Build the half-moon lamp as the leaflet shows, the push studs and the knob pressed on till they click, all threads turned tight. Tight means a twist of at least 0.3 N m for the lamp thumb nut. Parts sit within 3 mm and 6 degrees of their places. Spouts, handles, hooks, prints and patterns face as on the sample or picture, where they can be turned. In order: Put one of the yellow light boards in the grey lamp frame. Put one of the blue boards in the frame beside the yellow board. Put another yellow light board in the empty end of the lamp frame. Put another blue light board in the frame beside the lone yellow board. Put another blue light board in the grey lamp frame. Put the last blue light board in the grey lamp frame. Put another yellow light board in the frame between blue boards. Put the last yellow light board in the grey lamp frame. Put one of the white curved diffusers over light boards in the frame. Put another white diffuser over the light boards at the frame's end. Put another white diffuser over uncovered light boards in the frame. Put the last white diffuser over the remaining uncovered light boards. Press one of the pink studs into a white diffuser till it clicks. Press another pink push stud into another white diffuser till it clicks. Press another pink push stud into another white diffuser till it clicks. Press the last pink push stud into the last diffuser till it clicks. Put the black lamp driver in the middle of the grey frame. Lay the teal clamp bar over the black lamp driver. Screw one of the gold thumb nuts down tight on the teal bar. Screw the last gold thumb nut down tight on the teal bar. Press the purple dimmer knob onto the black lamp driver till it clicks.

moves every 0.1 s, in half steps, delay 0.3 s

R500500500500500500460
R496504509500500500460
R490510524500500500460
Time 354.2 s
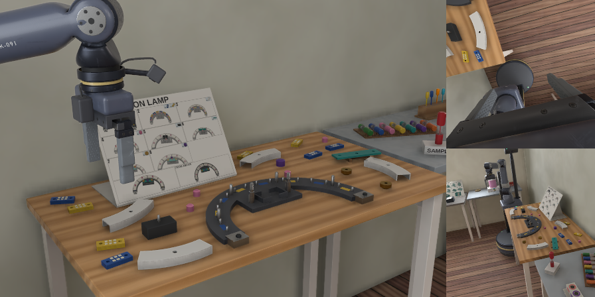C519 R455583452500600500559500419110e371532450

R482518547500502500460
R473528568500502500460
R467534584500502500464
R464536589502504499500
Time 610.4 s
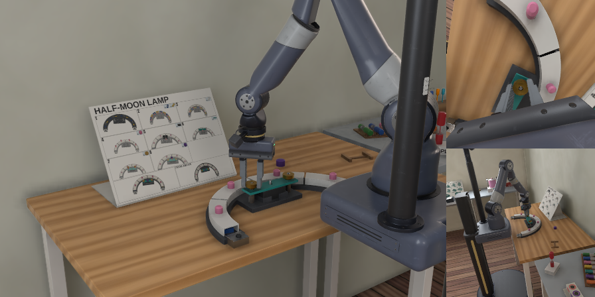C519 R518644578499600499410500544029e558512562

R504500501498610501500
R504500501500610500500
R504500501500610500500
R504500501498610501500
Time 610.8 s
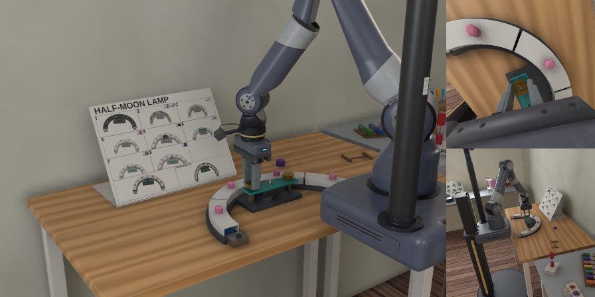C519 R518644578499600500473500596029e558512562

R504500501498610501500
R504500501498610501500
R504500501498608501500
R504500499499610502500
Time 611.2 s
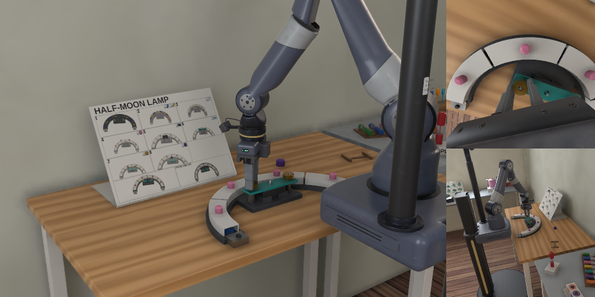C519 R518644578499600501554500584029e558512562

R504500499499610502500
R504500499498610501500
R504500499499608502500
R504500499499610502500
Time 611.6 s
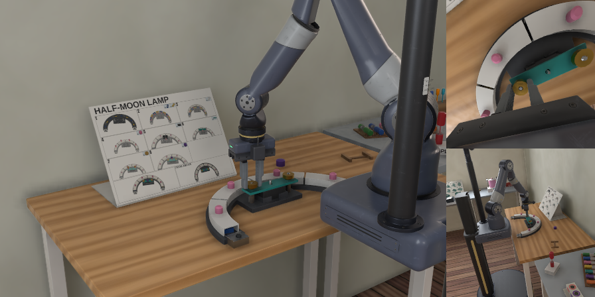C519 R519644578500600501599500517029e557512562

R502500499499612502500
R502500499499604502500
R502500499499578502500
R502500499499552502500
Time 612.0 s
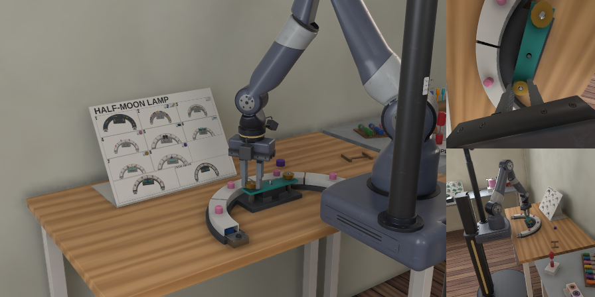C519 R519644578500600501579500439029e557512562

R502500499499540502500
R502500499501538502500
R502500499501536502500
R502500499499540502500
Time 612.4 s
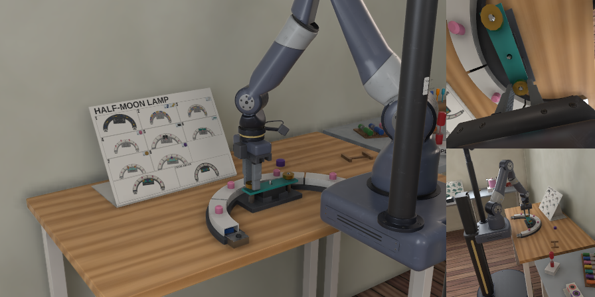C519 R519644578500600500543500410029e557512562

R502500499498566501500
R502500499500588500510
R502500499500560500509
R502498501498520501500
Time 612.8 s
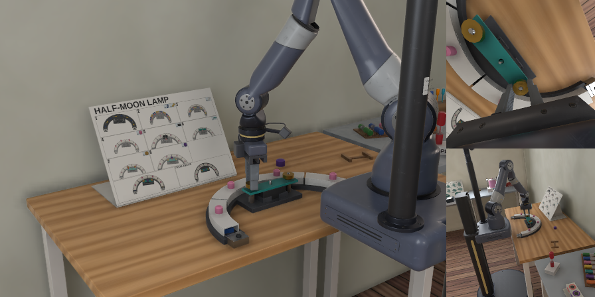C519 R519644578500600500507500400029e557512562

R502498501
R502498499501500502500
hold
R502498499500500500500
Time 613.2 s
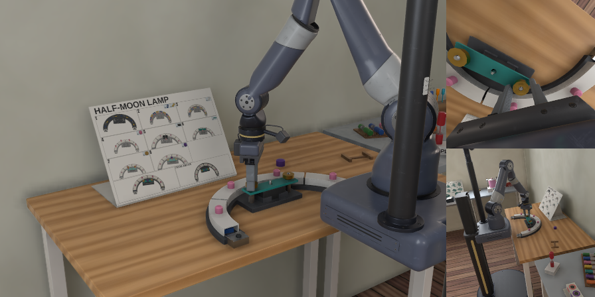C519 R519644578500600499480499402038e557512562

hold
hold
R502500501500454500500
R502500501500408500500
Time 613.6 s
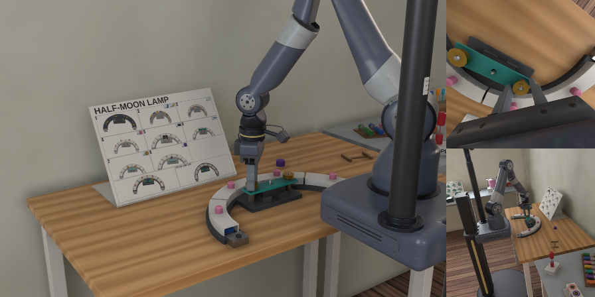C519 R519644578500600500480499402038e558512562

R500500500500390500500
R500498500501390502500
R502498499501390502500
R504498501502390499500
